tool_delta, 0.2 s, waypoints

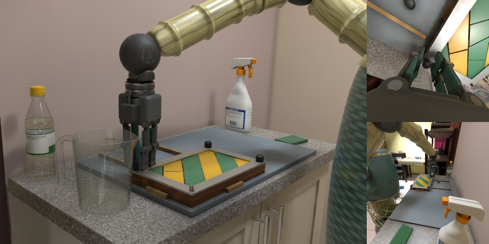R -89 272 795, 0 100 -1, 87 -1 -49, 27. Camera 339, 1 23 97, 100 -3 0

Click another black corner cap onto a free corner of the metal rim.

R495501499500500500500
